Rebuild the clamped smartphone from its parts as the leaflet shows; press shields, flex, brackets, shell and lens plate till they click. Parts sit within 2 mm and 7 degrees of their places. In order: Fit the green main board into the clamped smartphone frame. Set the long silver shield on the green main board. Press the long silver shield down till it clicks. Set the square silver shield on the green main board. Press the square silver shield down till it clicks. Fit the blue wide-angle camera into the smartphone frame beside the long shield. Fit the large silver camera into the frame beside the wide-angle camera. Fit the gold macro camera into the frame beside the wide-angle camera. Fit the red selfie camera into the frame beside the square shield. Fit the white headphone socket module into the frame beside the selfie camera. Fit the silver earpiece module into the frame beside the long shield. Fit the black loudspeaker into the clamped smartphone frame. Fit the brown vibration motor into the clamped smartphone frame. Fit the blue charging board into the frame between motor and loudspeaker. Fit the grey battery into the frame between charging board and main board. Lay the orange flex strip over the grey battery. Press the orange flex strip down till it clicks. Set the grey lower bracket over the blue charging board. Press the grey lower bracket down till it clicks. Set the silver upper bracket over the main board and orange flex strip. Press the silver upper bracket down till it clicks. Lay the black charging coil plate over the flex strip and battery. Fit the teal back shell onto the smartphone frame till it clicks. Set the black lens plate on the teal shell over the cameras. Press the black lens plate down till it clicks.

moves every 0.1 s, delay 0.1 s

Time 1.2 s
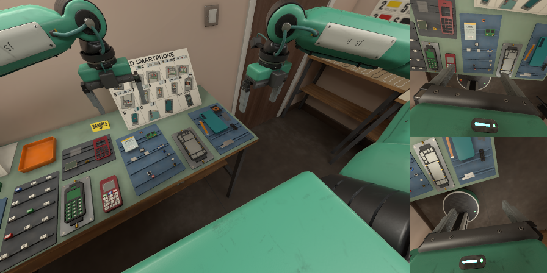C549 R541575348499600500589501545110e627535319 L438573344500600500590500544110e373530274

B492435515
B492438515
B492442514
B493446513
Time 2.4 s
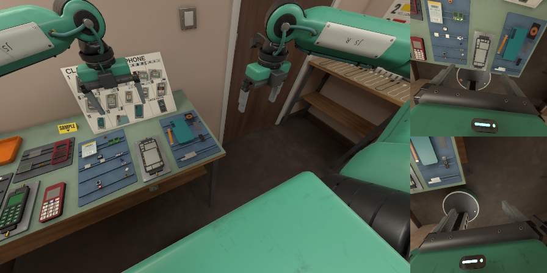C549 R540575348499600500589501545110e629535321 L437573343500600500590500544110e376530274

hold
hold
hold
hold
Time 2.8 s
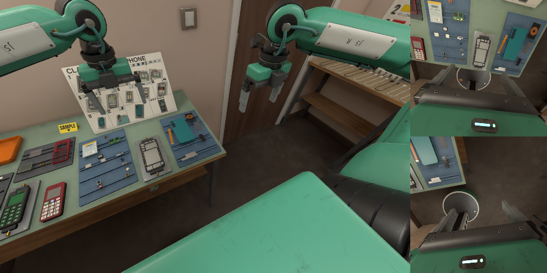C549 R541575348499600500589501545110e630535321 L438573343500600500590500544110e376530274

hold
R482504502 L490505493
R464509507 L480511487
R448513511 L470516482
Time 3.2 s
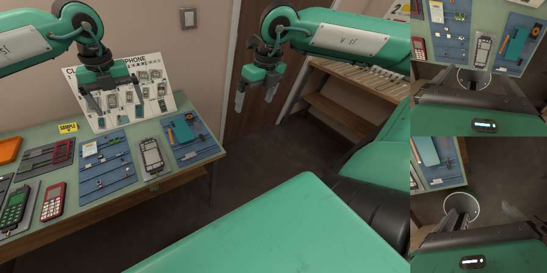C549 R535577349499600500589501545110e627533323 L435575342500600500590500544110e374531273

R439515513e447470534 L466518479
R436516514501501500500e439473534 L465519478
R437516514e436481532 L466519478
R437517514501500500500e434488529 L466519478
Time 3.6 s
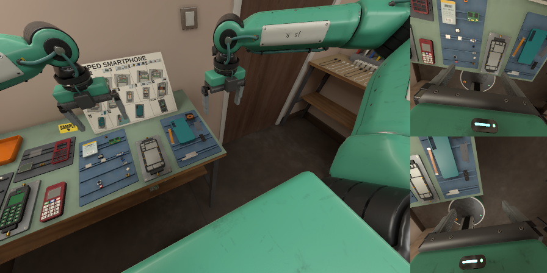C549 R507585355500600499590500544110e599519341 L419584332500600500590500544110e361538259

R439516513e435494525 L467519479
R447514511e443500519 L471516481
R457511509e454502513 L477512485
R477505505501501501500 L489506491
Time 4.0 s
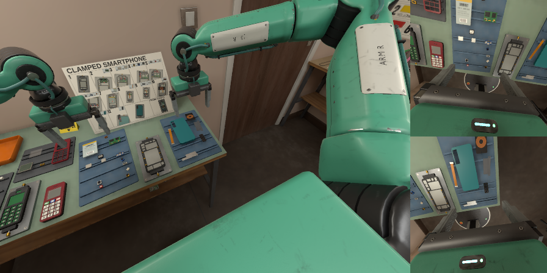C549 R485591360501600499590499544110e579517348 L408591325500600500590499544110e355542250

R493501502 L498501496
hold
hold
hold
